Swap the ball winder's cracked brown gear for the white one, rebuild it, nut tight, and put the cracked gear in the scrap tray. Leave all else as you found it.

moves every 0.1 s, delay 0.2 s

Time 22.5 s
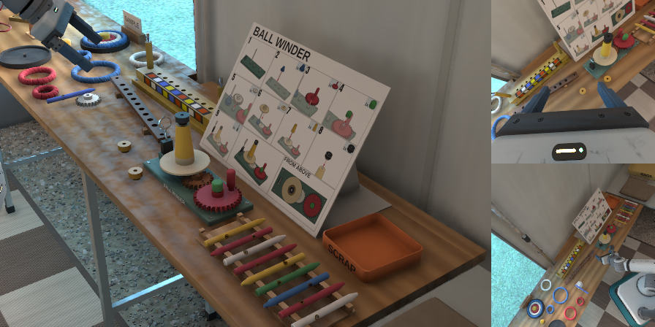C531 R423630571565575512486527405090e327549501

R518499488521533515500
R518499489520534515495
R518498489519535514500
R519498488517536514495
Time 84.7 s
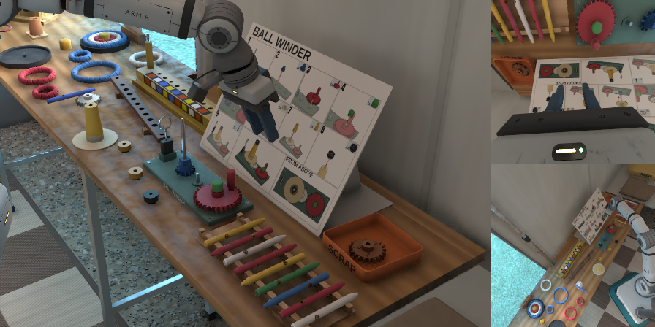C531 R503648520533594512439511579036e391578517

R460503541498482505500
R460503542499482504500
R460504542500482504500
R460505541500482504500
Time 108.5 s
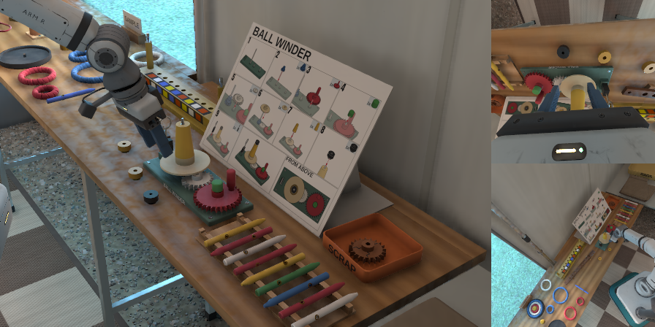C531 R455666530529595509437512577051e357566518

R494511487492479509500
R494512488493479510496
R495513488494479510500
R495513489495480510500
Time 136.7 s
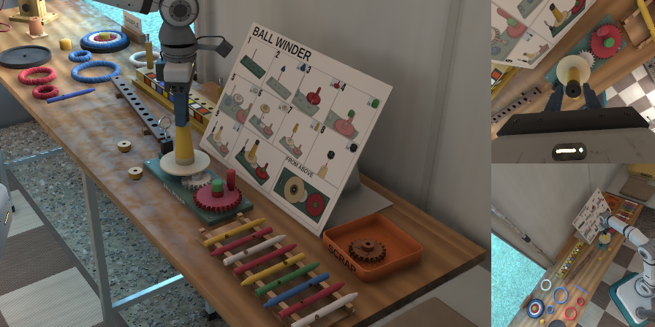C531 R467653541500600500495500400039e379572524

hold
hold
hold
hold
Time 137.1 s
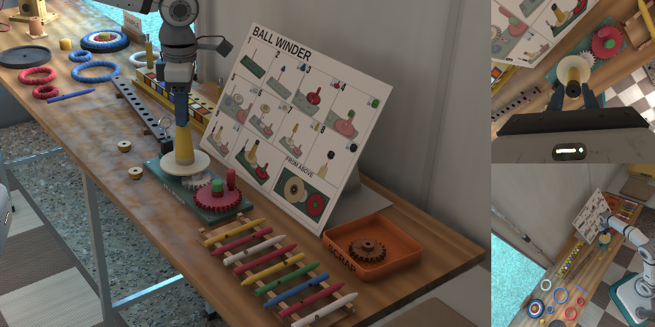C531 R467653541500600500495500400029e379572524

hold
R500501500500513500494
R500501500500535500500
R500501500499550500500
R500501500499555500500
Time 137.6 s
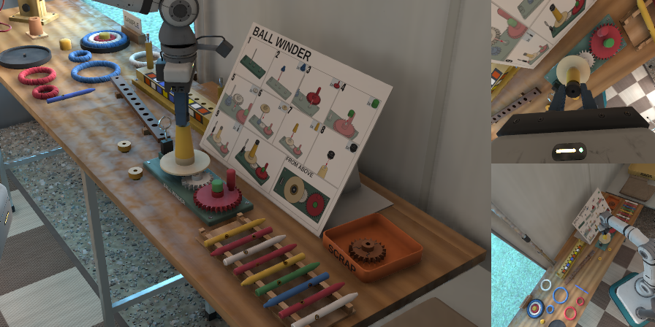C531 R467653541500600500481500402028e379572524

R500501500499555501500
R500501501499555501500
R500501501499556501500
R500501501499556501500
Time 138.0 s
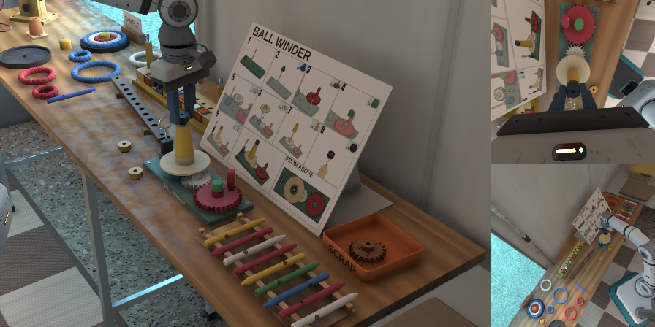C531 R467653541501600501416501445028e378572524

R500501501499556501500
R500501501499555502500
R500501501499555502500
R500501501499556502500
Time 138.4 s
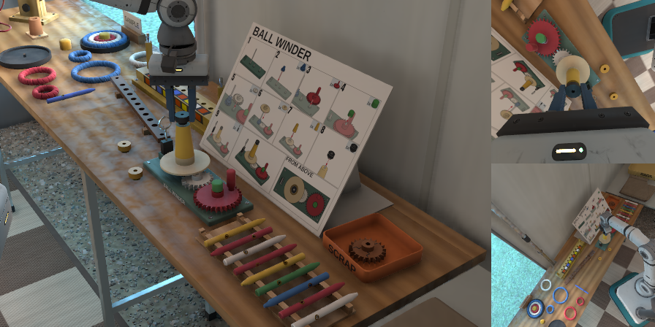C531 R467653541502600501403501524028e378572524

R500501501500556502500
R500501501500556502500
R500501501500556502500
R500501501500555501500
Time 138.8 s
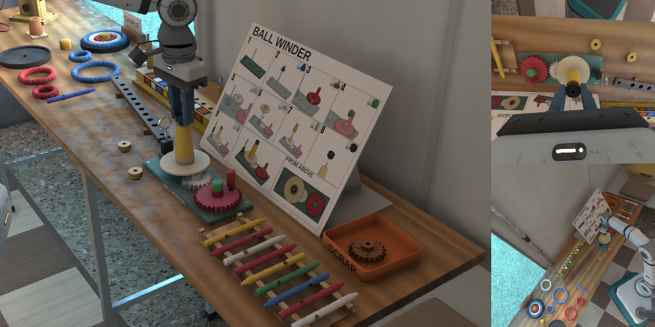C531 R467653541501600500452501588028e378572524

R500501501500555501500
R500501501500556501500
R500501500500556501500
R500501500500556500500
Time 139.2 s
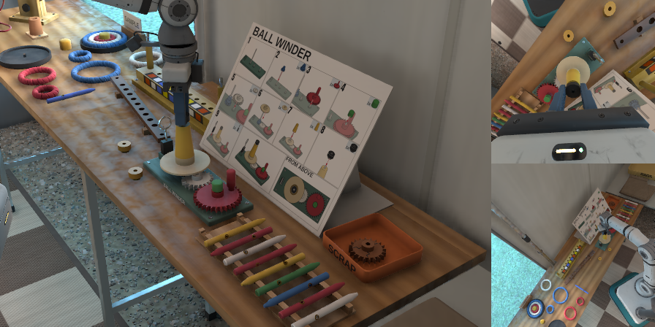C531 R467653541500600500531500595028e379572525

R500501500499556500500
R500501500499555501500
R500501500499555501500
R500501500499556501500
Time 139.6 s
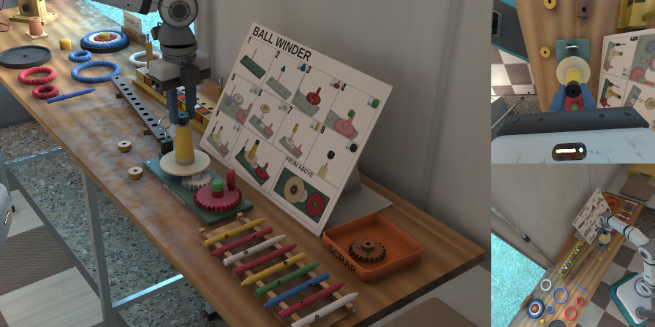C531 R467654541501600500591499542028e379572524

R500501500499556501500
R500501500499556501500
R500501500499556501500
R500501500499555501500
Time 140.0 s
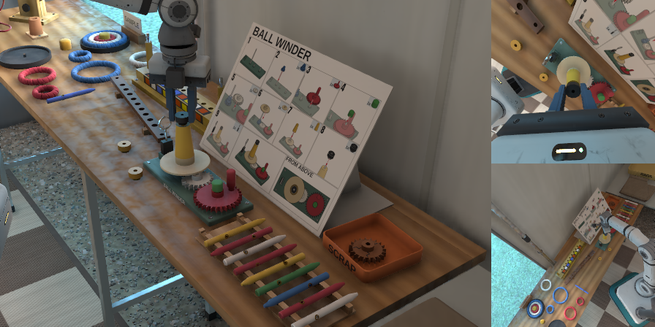C531 R467654541501600501592499462028e378572524

R500501500499543502500
R500501500500522501500
R500501500500506501500
hold
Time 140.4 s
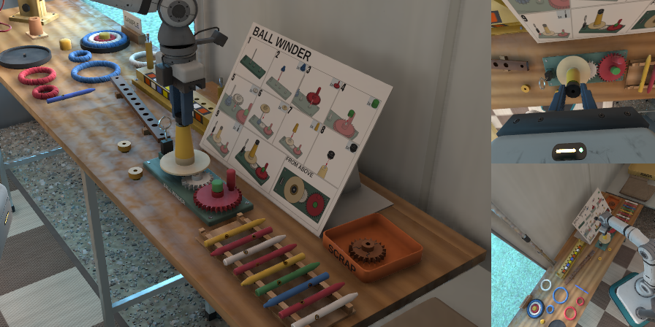C531 R467654541501600500547500412028e378572524

hold
R500501500500500501511
hold
hold
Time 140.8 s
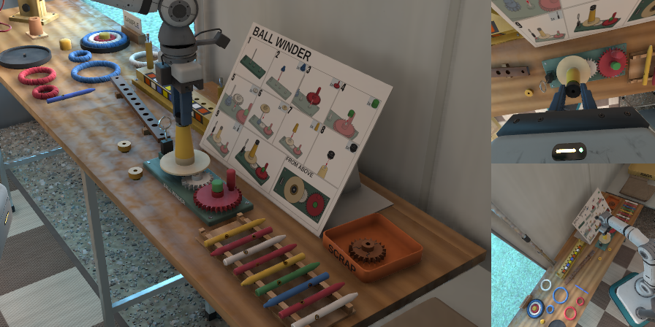C531 R467654541501600500545499411028e379572524

hold
R500501500501488500500
R500501500501469500500
R499501500501455500500
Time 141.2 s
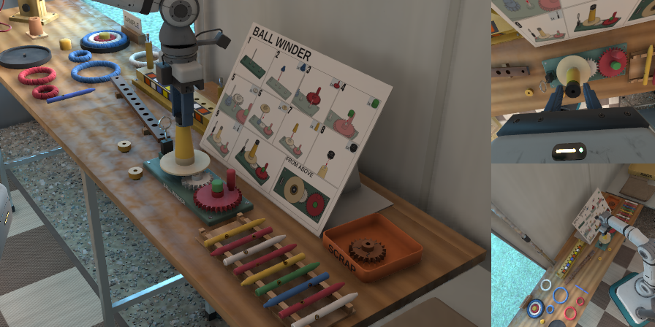C531 R467654541500600500551500414039e379572524

R499501500500450500500
R500501500501450499500
R500501500501450500500
R500501500501449500500
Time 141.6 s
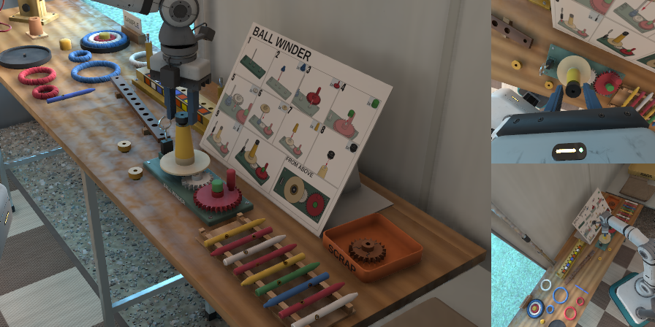C531 R467654541500600500594500467039e379572524

R500501500501449500500
R500501500501450500500
R500501500500450499500
R500501500500450499500
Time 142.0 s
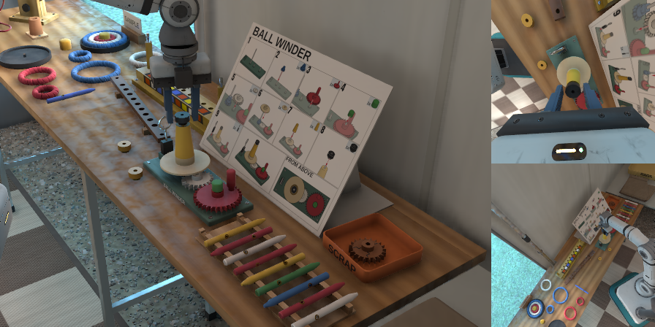C531 R467654541500600501592500540039e379572524

R499500500501450500500
R500501500501450500500
R500501500501449500500
R500501500500460500500
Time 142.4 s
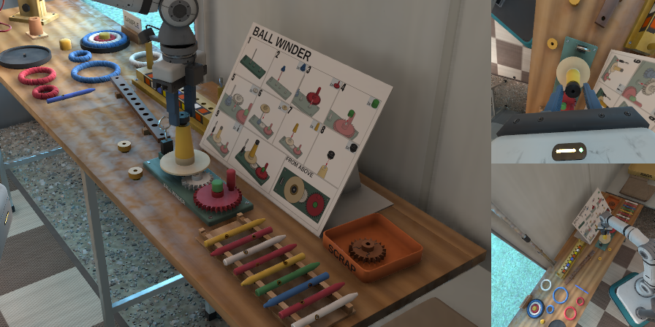C531 R467654541500600500541499591039e379572524

R500501500500481500500
hold
R500501500500500500500
R500501500500500500485
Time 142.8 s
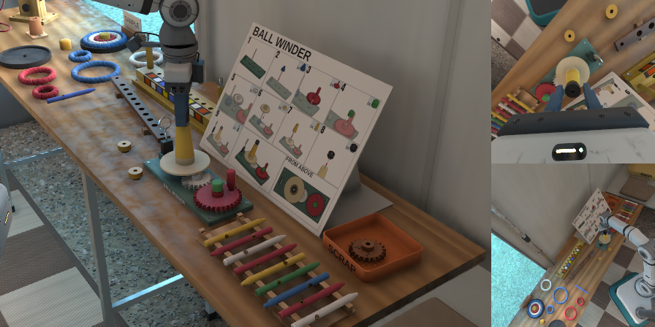C531 R467654541500600500506500600039e379572524

hold
hold
hold
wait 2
R500501500500510500492
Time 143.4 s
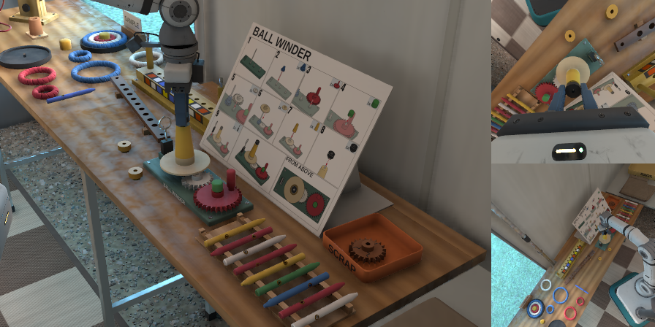C531 R467654541500600500506500600029e379572524

R500501500500529500500
R500501500499542500500
R500501501499546500500
R500501501499546500500
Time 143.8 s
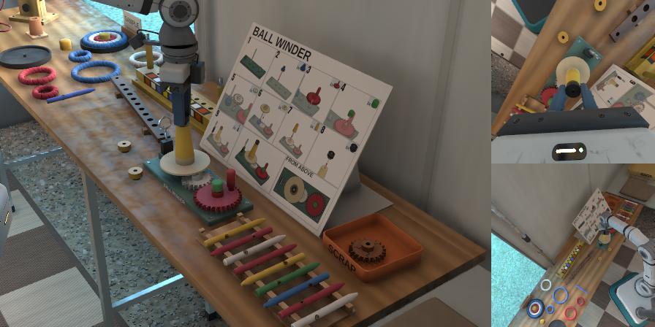C531 R467654541500600500541500591029e379572524

R500501501499546501500
R500501501499547501500
R500501501499547501500
R500501501499546501500
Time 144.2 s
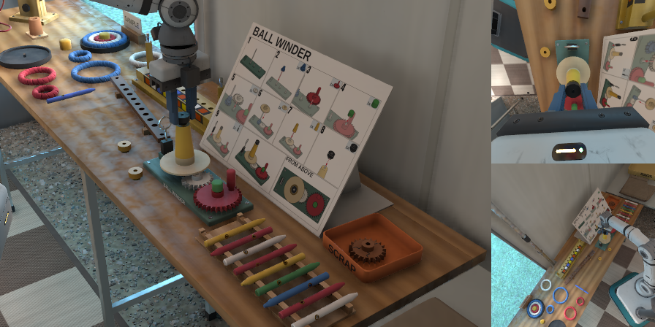C531 R467654541501600501590499544029e378572524

R500501501499546501500
R500501501499544502500
R500501501499538502500
R500501501499531502500
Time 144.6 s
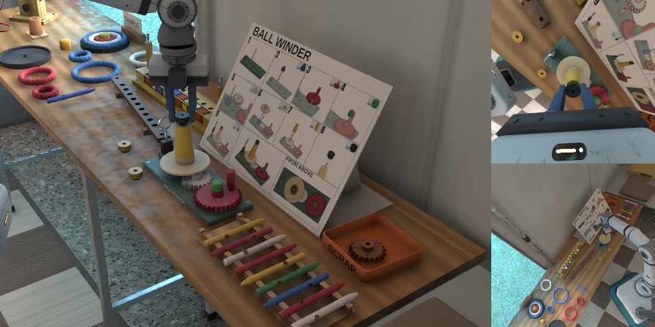C531 R467654541501600501598499479029e378572524

R500501501500525501500
R500501501500519501500
R500501501500513502500
R500501501500509501500
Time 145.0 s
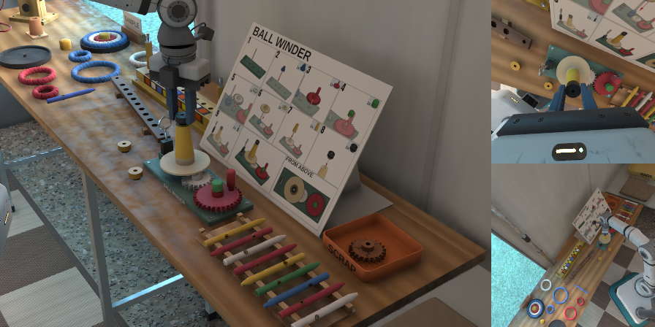C531 R467654541501600500583499444029e378572524

R500501501500508501500
R500501500500506501500
hold
hold
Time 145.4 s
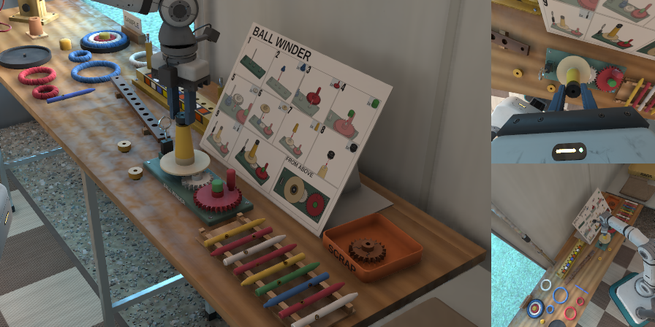C531 R467654541500600500578499437029e379572525

R500501500501503500521
hold
hold
hold
hold
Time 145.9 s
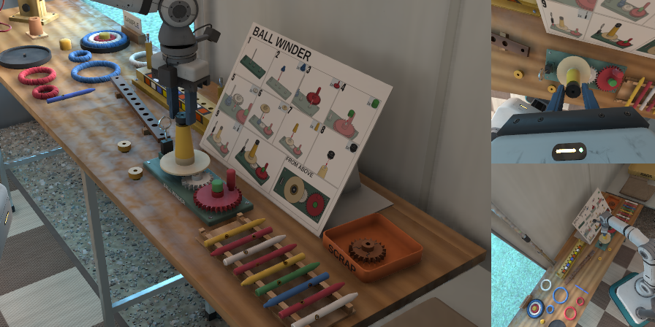C531 R467654541501600501577500436042e379572524

hold
R499498500
R499492500
R500486500500498499504
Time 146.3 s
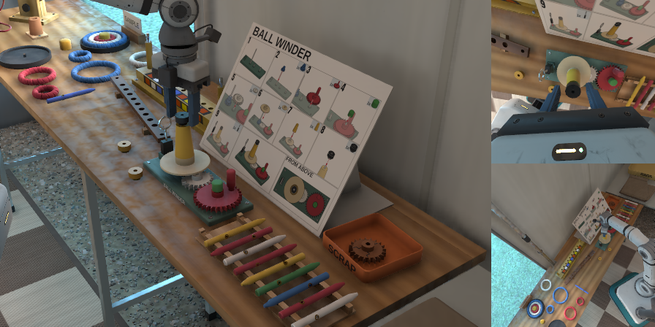C531 R467653541500600501576500435050e378572524

R500482500500494497500
R498481499501490494510
R496483499501486491500
R495486499501484490506
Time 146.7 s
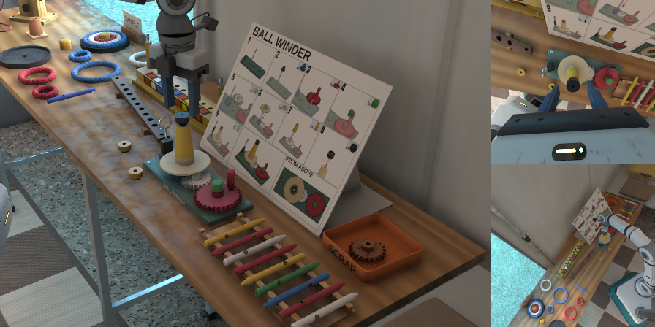C531 R467646541505600501581497442060e374571524

R494488499500484489500
R492489498500484489506
R490490498499484489500
R490491498498485489506
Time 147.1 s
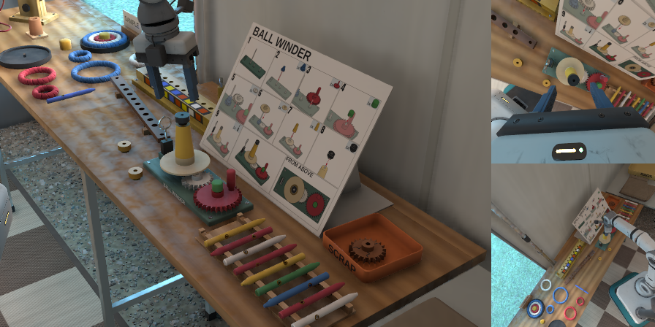C531 R464640541520598504591483463072e363567521

R490491498498485489500
R489492498498486491500
R489494497498490493500
R492497498499494496500
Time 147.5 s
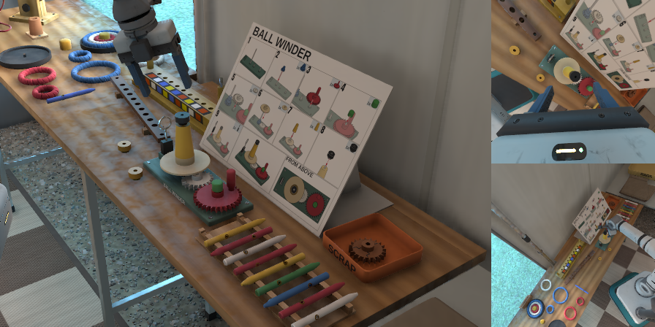C531 R460636540534594507593468484078e350565518

R496499499
R499501500500500500503
hold
R500501500
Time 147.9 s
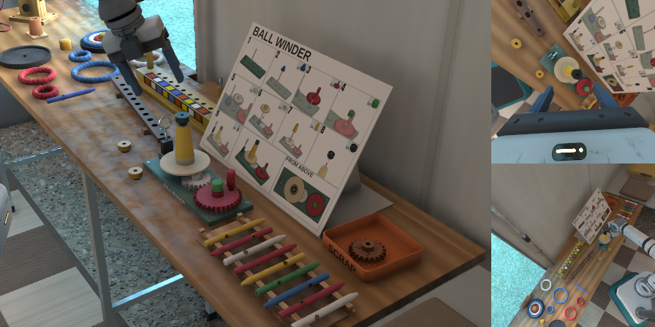C531 R458634539537593508593464489078e346565518

hold
hold
hold
hold
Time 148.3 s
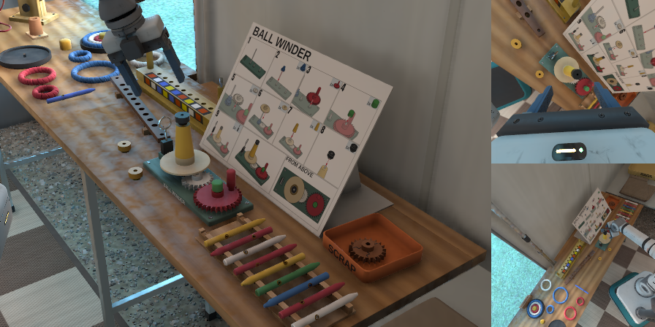C531 R458634539537593507593464489081e346565518

hold
hold
hold
hold
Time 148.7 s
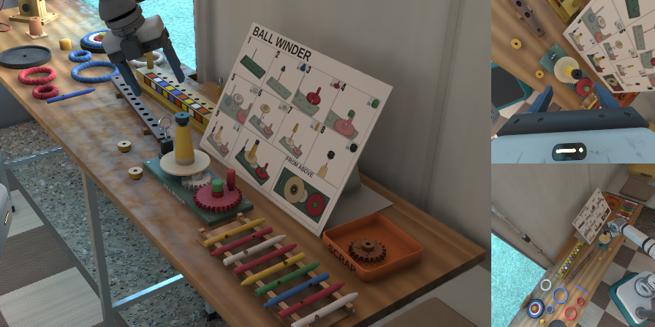C531 R458634539537593507593464489081e346565518

done
